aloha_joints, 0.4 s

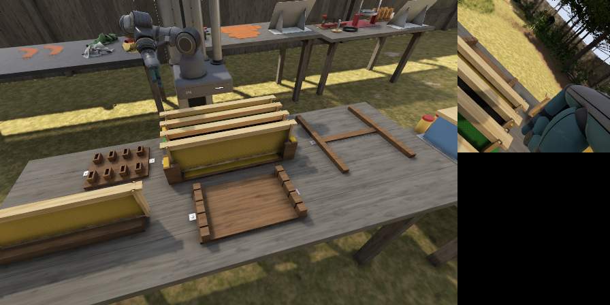R joints 113 79 113 129 98 -56 -155, 419 -146 284, 17 5 -99, 99 0 17, 0, tips 18 38 71, 14 43 106, 5 36 64. Torso joints 576. Base. Camera 1164 -70 613, -71 16 -69, 24 97 -3
[1.970, 1.380, 1.981, 2.255, 1.708, -0.986, -2.701, 0.00, 0.018, 0.038, 0.071, 0.014, 0.043, 0.106, 0.005, 0.036, 0.064, 0.576, 0.000, 0.000, 0.000]

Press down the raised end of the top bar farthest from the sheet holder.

[1.970, 1.380, 1.980, 2.256, 1.708, -0.986, -2.701, 1.00, 0.013, -0.008, 0.105, 0.018, 0.089, 0.104, 0.004, 0.083, 0.106, 0.576, 0.000, 0.000, 0.000]
